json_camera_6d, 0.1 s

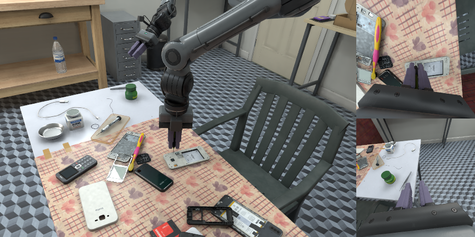R -201 -290 1228, -61 77 -17, -71 -43 56, 22. L -13 76 835, -6 83 56, 100 2 7, 10. Base. Camera 579, 5 -83 -56
{"right": {"position": [-0.201, -0.290, 1.228], "rotation": [-0.361, -0.466, -0.808, -0.705, -0.430, 0.563], "gripper": 0.022}, "left": {"position": [-0.013, 0.076, 0.835], "rotation": [-0.045, -0.562, 0.826, 0.997, 0.022, 0.070], "gripper": 0.010}, "base": [0.000, 0.000, 0.000]}

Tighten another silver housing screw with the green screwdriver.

{"right": {"position": [-0.201, -0.290, 1.229], "rotation": [-0.361, -0.466, -0.808, -0.707, -0.429, 0.562], "gripper": 0.022}, "left": {"position": [-0.012, 0.076, 0.836], "rotation": [-0.045, -0.562, 0.826, 0.998, 0.020, 0.067], "gripper": 0.000}, "base": [0.000, 0.000, 0.000]}
